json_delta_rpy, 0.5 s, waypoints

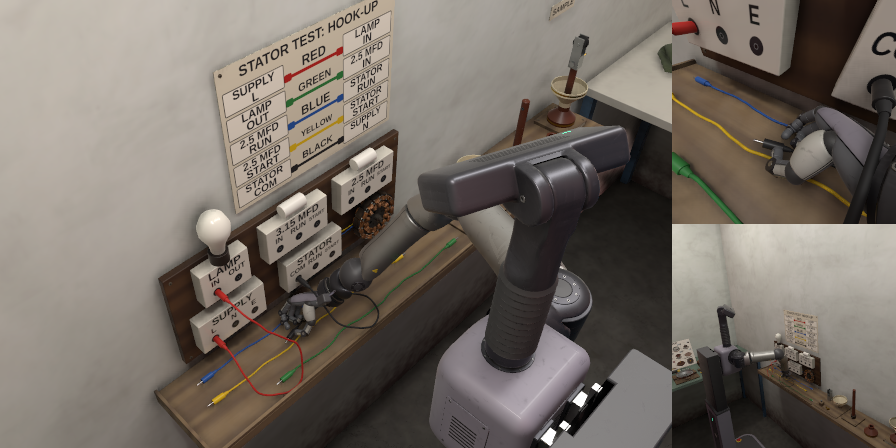R 537 -25 4, -15 62 -77, 99 10 -12, 8, tips 15 25 90, 15 54 92, 5 36 62, -9 35 57. Base. Camera -167 515 1181, 52 -50 -70, -70 -71 -1

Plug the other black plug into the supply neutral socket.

{"arm": {"position": {"x": 3.2, "y": 0.8, "z": 1.3}, "rotation": {"roll": 1.0, "pitch": -0.8, "yaw": -3.4}, "grip": 0.08, "thumb": {"thumb_x": -0.7, "thumb_y": 1.1, "thumb_z": 0.0}, "index": {"index_x": 0.3, "index_y": -0.8, "index_z": 0.0}, "middle": {"middle_x": 0.0, "middle_y": 0.0, "middle_z": 0.1}, "ring": {"ring_x": 0.1, "ring_y": -0.2, "ring_z": -1.9}}}
